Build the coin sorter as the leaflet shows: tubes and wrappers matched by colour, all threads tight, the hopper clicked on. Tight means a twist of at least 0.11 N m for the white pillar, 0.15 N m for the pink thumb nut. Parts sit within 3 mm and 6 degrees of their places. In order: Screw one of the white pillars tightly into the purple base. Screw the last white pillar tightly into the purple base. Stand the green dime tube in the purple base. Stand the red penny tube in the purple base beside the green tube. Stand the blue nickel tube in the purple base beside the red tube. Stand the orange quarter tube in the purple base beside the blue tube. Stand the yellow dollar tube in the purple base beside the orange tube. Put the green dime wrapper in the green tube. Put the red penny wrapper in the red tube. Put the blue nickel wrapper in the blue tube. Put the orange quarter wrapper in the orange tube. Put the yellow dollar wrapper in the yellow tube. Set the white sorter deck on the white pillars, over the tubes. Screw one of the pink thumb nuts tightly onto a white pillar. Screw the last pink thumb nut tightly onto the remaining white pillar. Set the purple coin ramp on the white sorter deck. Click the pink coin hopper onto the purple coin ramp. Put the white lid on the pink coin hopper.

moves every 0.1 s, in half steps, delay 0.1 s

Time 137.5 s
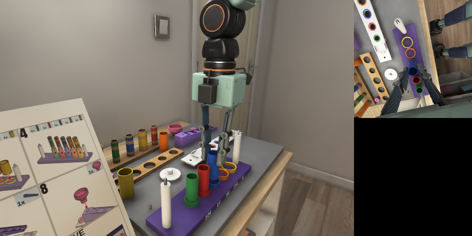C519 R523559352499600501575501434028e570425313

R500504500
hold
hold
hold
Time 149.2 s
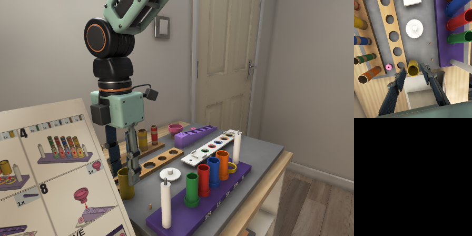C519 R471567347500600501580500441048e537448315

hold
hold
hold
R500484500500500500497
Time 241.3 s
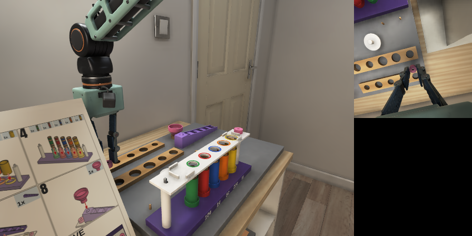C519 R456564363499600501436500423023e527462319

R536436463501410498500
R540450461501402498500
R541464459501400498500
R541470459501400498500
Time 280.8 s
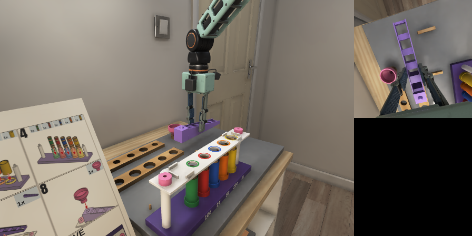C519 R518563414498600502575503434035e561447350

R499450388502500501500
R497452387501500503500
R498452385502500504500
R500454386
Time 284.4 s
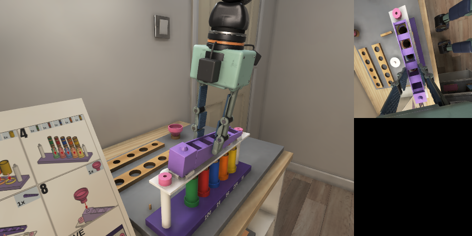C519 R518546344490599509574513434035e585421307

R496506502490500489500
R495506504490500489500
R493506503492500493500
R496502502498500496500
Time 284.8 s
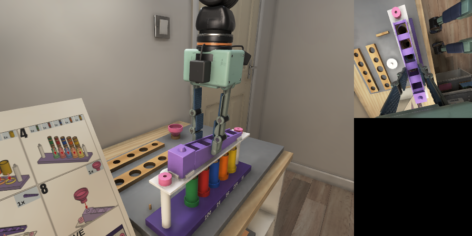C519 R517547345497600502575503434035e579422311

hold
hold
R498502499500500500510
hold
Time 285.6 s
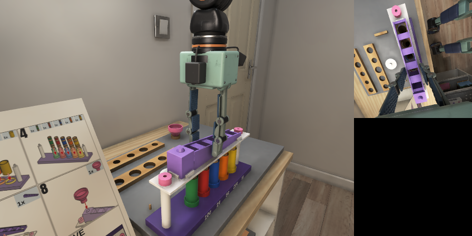C519 R516548345500600500575500434045e577423312

R500470504
R497458512
R494456529
R488472563
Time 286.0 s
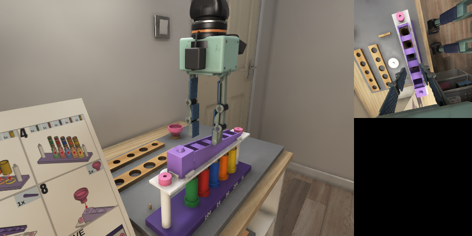C519 R516541347500600500575500434045e580422311

R482494594500500500527
R477512612
R475522616
R475530616
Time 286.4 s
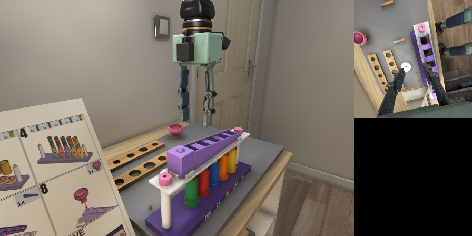C519 R512540368500600499575499434061e574425319

R476536614
R476540614e448554567
R479540611
R477542610
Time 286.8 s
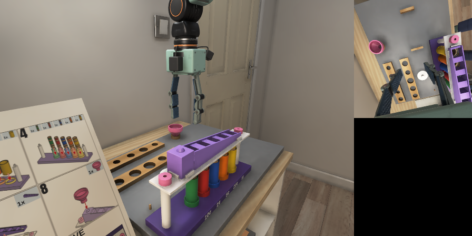C519 R508547390501600499575499434072e562436334

R477544612
R477546610
R478546608
R481540591
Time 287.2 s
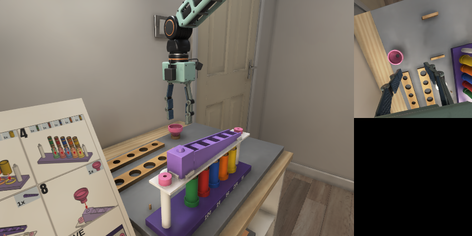C519 R502558416501600499575499434072e554453351

R485532572
R489520547
R494512526
R496504511
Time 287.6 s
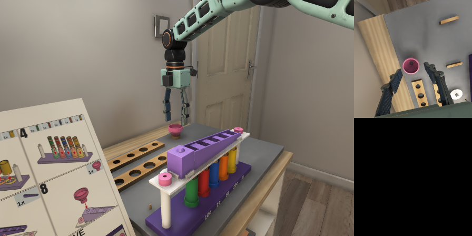C519 R500563429501600499575499434072e550469362

hold
hold
hold
hold
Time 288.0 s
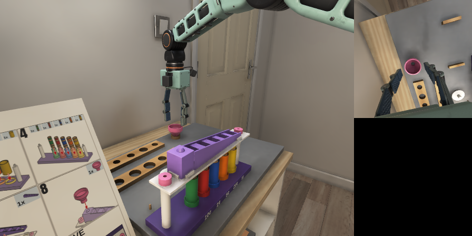C519 R499564431500600500575500434072e550471363

hold
hold
R502518501
R501534503
R501536503
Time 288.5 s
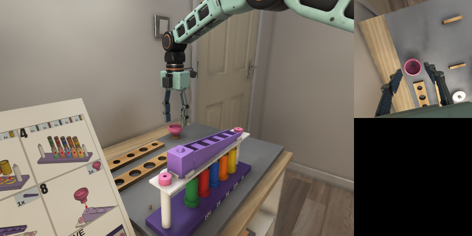C519 R500566431500600500575500434072e550471363

R500526500500500500477
R501516498
hold
hold
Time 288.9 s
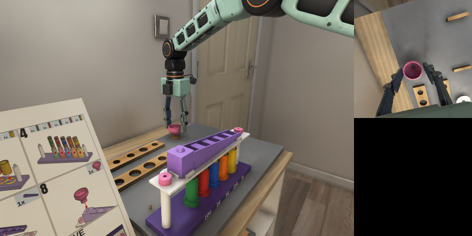C519 R500571431500600500575500434060e549474364

hold
hold
hold
R499500502500500500490
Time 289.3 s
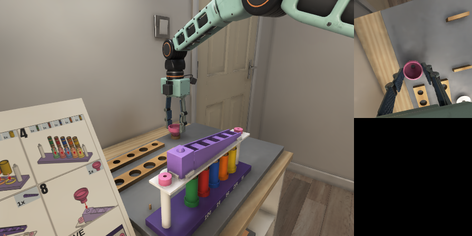C519 R500571431500600500575500434057e549474364

hold
R500500500
hold
hold
hold
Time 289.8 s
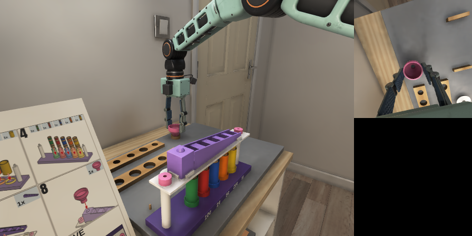C519 R500571431500600500575500434056e549474364

R500484500
R499468497
R500460484
R502462462
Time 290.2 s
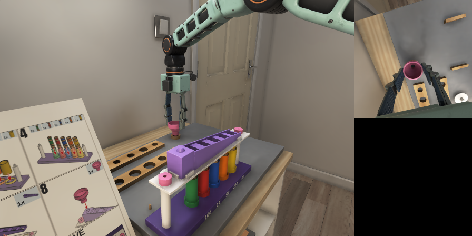C519 R499567431500600500575500434056e550472363

R502456429
R503448402
R505446386
R506446380
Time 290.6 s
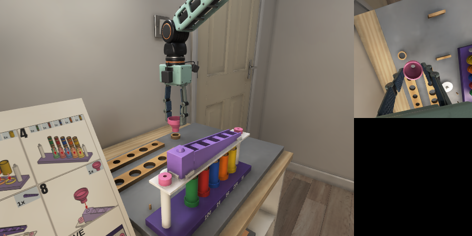C519 R500557414500600501575501434056e552456353

R505448382e522426420
R503450381
R504452379
R505452378
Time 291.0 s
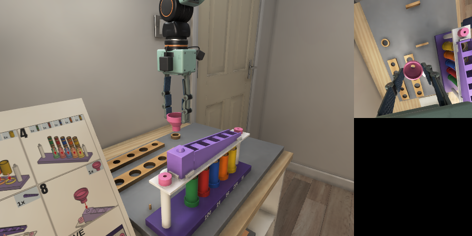C519 R501546388499600501575501434056e558439335

R505452378
R503454378
R503456378
R504456377
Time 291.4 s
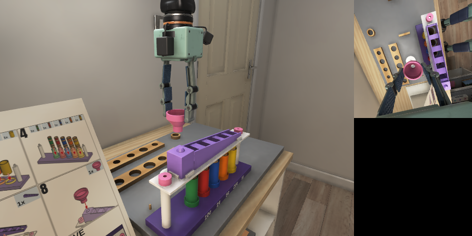C519 R502535362499600500575501434056e568428320

R504462379
R504468384498500496500
R504482407
R502496434
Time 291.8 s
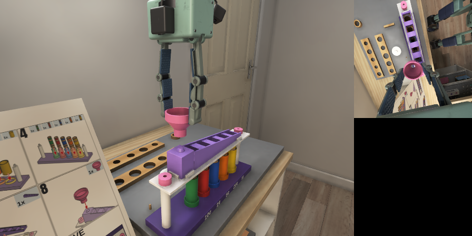C519 R503528336500600501575500434056e577422309

R500508465
R498514487
R500512500
hold
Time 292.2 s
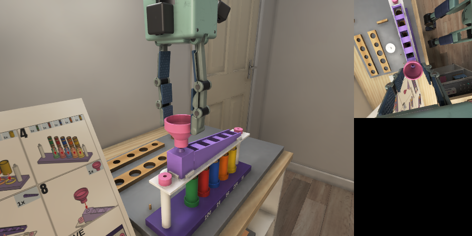C519 R503529330501600500575499434056e579422306

hold
hold
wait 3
R497506501
R496512502
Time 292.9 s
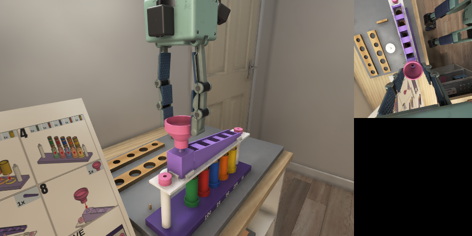C519 R503530330501600500575499434056e579422307

R497516501
R500516500
R500514500
R500522500
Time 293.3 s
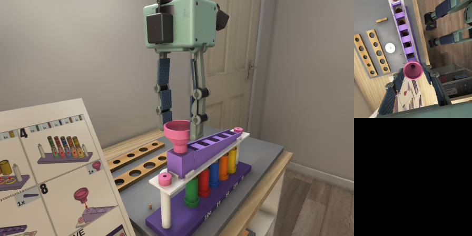C519 R503532330500600500575499434056e577422307

R500528500
R500532500
R499532502500500500500
hold
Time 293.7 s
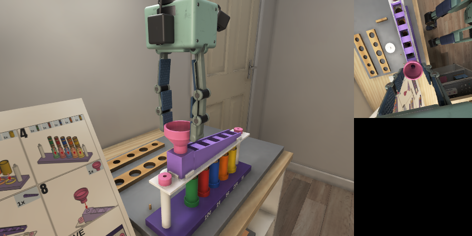C519 R503532330500600500575500434057e577422307

hold
R500524500
R500516500
R500508500
R500500500
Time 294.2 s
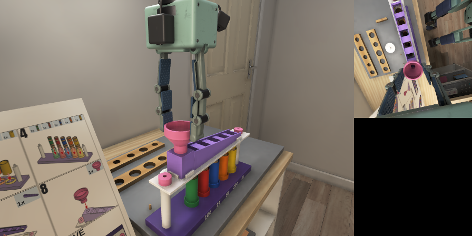C519 R503532330500600500575500434057e578422307

R500496500
R500492500
hold
hold
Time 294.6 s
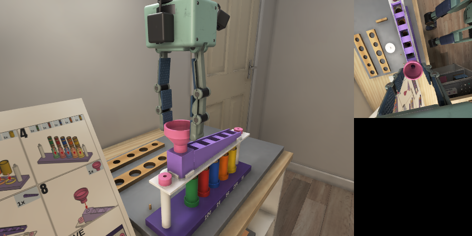C519 R503532330500600500575499434056e578422307

hold
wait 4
R500502500
R498506499
R498506499
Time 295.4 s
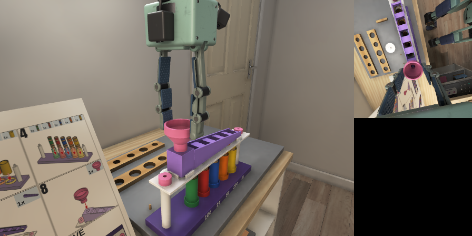C519 R503532330500600500575499434056e578422307

R498506499
hold
hold
R497504501500500500510
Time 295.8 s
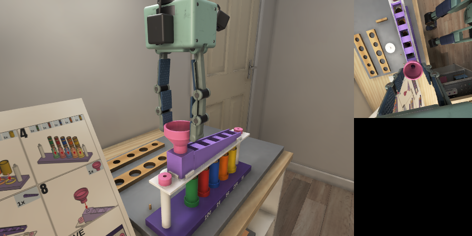C519 R503532330501600500575500434056e577422307

hold
hold
hold
R503490499
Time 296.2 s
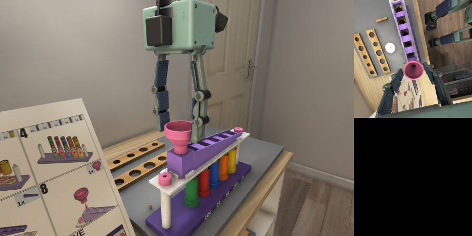C519 R502533330501600500575499434067e577422307

R502476501
R498462515
R494452538
R487462569500500500463
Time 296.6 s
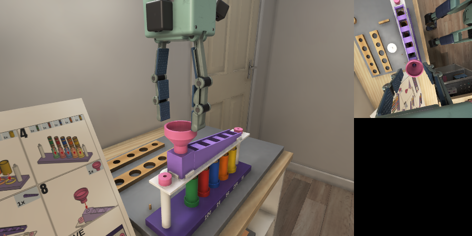C519 R502527332500600500575500434067e579422307

R482490596
R481528607
R481564598
R485588577
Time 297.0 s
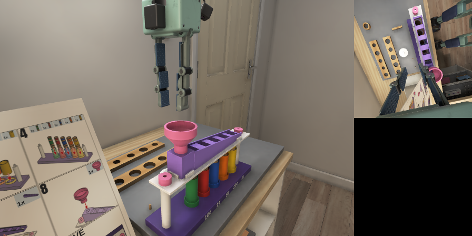C519 R499527352501600499575499434033e573425313

R489606558
R491616543e446536536
R494620526501500503500e448538532
R496610514
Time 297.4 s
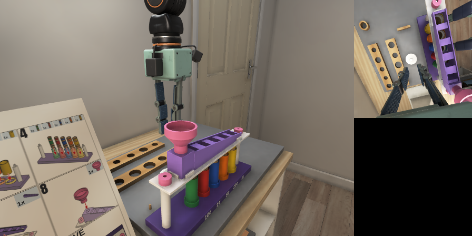C519 R496550364501600499575499434030e560432323

R498592508
R498564503
R500544500
R501526498
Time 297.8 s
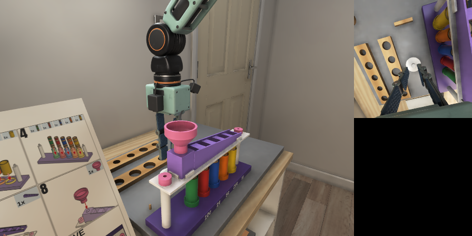C519 R496568366500600499575499434030e552440329

hold
hold
hold
hold
